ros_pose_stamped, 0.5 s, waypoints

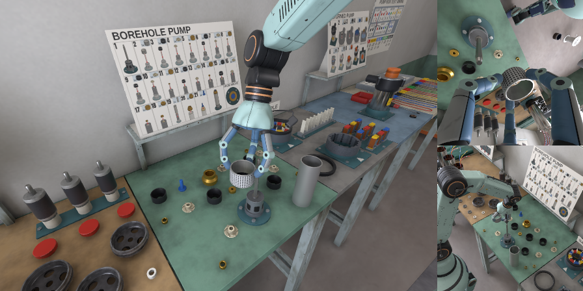R 369 40 1022, -18 33 -93, -47 80 37, 52, tips 0 -23 147, 35 19 147, -35 20 147. Base. Camera 75 308 1336, 70 -46 -55, -57 -82 -3
pose: {position: {x: 0.3687, y: 0.0396, z: 1.0215}, orientation: {x: 0.256, y: -0.948, z: -0.184, w: 0.046}}
gripper: {position: 0.0524}
thumb: {thumb_x: 0.0000, thumb_y: -0.0231, thumb_z: 0.1467}
index: {index_x: 0.0346, index_y: 0.0192, index_z: 0.1468}
middle: {middle_x: -0.0348, middle_y: 0.0195, middle_z: 0.1467}
base: {forward: 0.0000, left: 0.0000, turn_left: 0.000}

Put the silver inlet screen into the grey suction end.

pose: {position: {x: 0.3933, y: -0.0347, z: 1.0559}, orientation: {x: 0.256, y: -0.948, z: -0.182, w: 0.050}}
gripper: {position: 0.0376}
thumb: {thumb_x: 0.0000, thumb_y: -0.0232, thumb_z: 0.1467}
index: {index_x: 0.0271, index_y: 0.0178, index_z: 0.1457}
middle: {middle_x: -0.0271, middle_y: 0.0187, middle_z: 0.1456}
base: {forward: -0.0002, left: 0.0002, turn_left: 0.000}
